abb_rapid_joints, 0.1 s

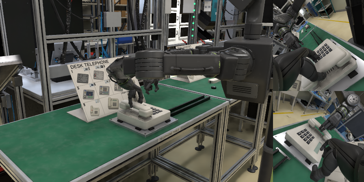R joints 81 30 -86 96 93 -54 -19, 498 15 108, 0 0 -100, 16 99 0, 32, tips 13 9 91, 13 70 92, 5 36 62, -8 34 55, -18 33 50. L joints 97 53 -110 92 132 -65 -77, 486 199 106, -2 0 -100, 21 98 0, 35, tips 12 -15 105, 20 -62 105, 5 -62 105, -8 -34 48, -18 -34 44. Torso joints 756. Base. Camera -105 1139 506, 51 -81 -29, -85 -53 0
T_ROB_R: MoveAbsJ [80.5,29.9,-86.4,96.2,92.8,-53.9,-18.8], vmax, fine, tool0;
T_ROB_R: g_MoveTo 31.7;
T_ROB_R: Set_thumb [12.6,9.0,91.0];
T_ROB_R: Set_index [12.9,70.1,91.8];
T_ROB_R: Set_middle [5.3,36.4,62.0];
T_ROB_R: Set_ring [-8.0,33.9,55.3];
T_ROB_R: Set_little [-18.0,32.9,49.9];
T_ROB_L: MoveAbsJ [97.4,53.0,-109.7,91.8,131.5,-64.6,-77.4], vmax, fine, tool0;
T_ROB_L: g_MoveTo 34.5;
T_ROB_L: Set_thumb [12.3,-15.0,104.5];
T_ROB_L: Set_index [19.9,-62.1,105.4];
T_ROB_L: Set_middle [4.9,-62.2,105.2];
T_ROB_L: Set_ring [-8.1,-34.3,47.9];
T_ROB_L: Set_little [-18.0,-33.7,43.6];
Set_torso [755.6];
Set_base [0.0,0.0,0.0];

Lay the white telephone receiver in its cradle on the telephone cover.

T_ROB_R: g_MoveTo 32.0;
T_ROB_R: Set_thumb [12.6,9.4,91.8];
T_ROB_R: Set_index [13.0,70.0,91.5];
T_ROB_R: Set_middle [5.3,35.9,61.5];
T_ROB_R: Set_ring [-8.5,34.0,54.6];
T_ROB_R: Set_little [-17.7,32.9,50.2];
T_ROB_L: MoveAbsJ [96.3,52.6,-109.7,91.2,131.2,-63.9,-77.9], vmax, fine, tool0;
T_ROB_L: g_MoveTo 19.8;
T_ROB_L: Set_thumb [14.6,-37.6,99.4];
T_ROB_L: Set_index [18.8,-50.6,103.1];
T_ROB_L: Set_middle [4.4,-50.7,102.1];
T_ROB_L: Set_ring [-8.2,-34.4,47.7];
T_ROB_L: Set_little [-17.7,-33.8,43.6];
Set_base [-0.1,0.0,0.0];
